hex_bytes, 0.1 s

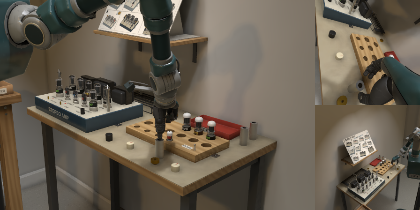R 12 470 1185, 1 100 0, 3 0 100, 40, tips 15 19 124, 24 74 126, 7 74 125, -9 40 66, -21 39 60. Base. Camera 1361, 0 31 95, 100 -1 0

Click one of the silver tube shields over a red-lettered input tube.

8057F3887800800800947800800800800800800800800800800800800800800800800800800
